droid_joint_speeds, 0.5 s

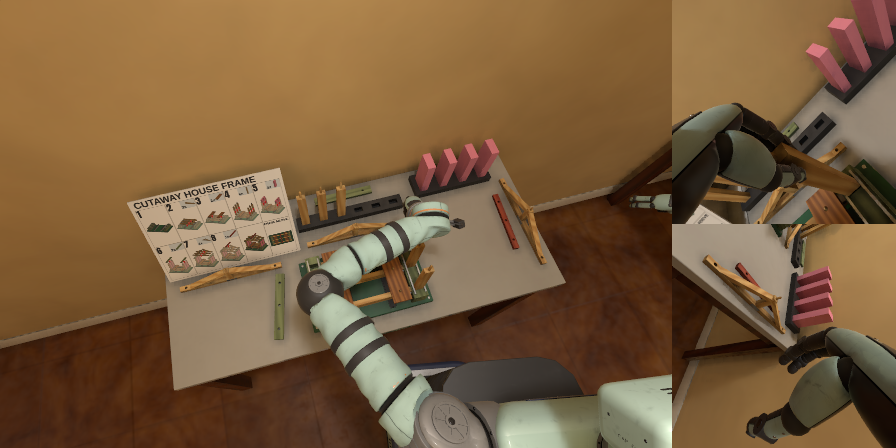R joints 34 57 -6 52 116 -88 -74, 539 -515 194, 36 -14 -92, 35 94 -1, 61, tips 13 3 104, 18 76 105, 3 76 105. L joints 71 53 -70 103 75 -90 106, 533 157 243, -5 -2 -100, -99 -15 5, 9, tips 13 -29 105, 18 -50 105, 3 -50 105. Torso joints 324. Base. Camera 104 376 1175, 42 -2 -91, -7 -100 -2

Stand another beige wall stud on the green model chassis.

[0.00, 0.00, 0.00, 0.00, 0.00, 0.00, 0.00, 0.25, 0.000, 0.000, 0.000, 0.000, 0.000, 0.000, 0.000, 0.000, 0.000, -0.03, -0.01, -0.01, -0.01, -0.05, 0.03, 0.00, 1.00, 0.000, 0.000, 0.000, 0.000, 0.000, 0.000, 0.000, 0.000, 0.000, 0.000, 0.000, 0.000, 0.000]
